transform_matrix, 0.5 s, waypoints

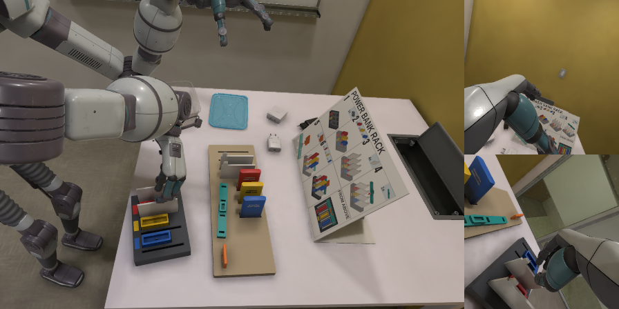R 609 -59 144, -33 -32 -89, 56 -82 9, 18, tips 21 39 153, 34 77 155, 9 76 154. L 752 287 495, 64 -55 -53, -73 -64 -22, 119, tips 21 14 152, 30 -130 154, 6 -130 154. Base. Camera 845 -520 876, -7 67 -74, 97 20 10
right matrix: 0.758 0.561 -0.331 0.609 0.468 -0.823 -0.323 -0.059 -0.454 0.090 -0.887 0.144; gripper: 0.018; thumb: 0.021 0.039 0.153; index: 0.034 0.077 0.155; middle: 0.009 0.076 0.154
left matrix: 0.222 -0.733 0.643 0.752 -0.532 -0.644 -0.550 0.287 0.817 -0.220 -0.533 0.495; gripper: 0.119; thumb: 0.021 0.014 0.152; index: 0.030 -0.130 0.154; middle: 0.006 -0.130 0.154
base: 0.000 0.000 0.000

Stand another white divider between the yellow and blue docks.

right matrix: 0.342 0.935 -0.089 0.647 0.818 -0.343 -0.462 -0.004 -0.463 0.086 -0.882 0.179; gripper: 0.017; middle: 0.009 0.077 0.154
left matrix: 0.224 -0.733 0.642 0.752 -0.532 -0.644 -0.550 0.288 0.817 -0.218 -0.534 0.493
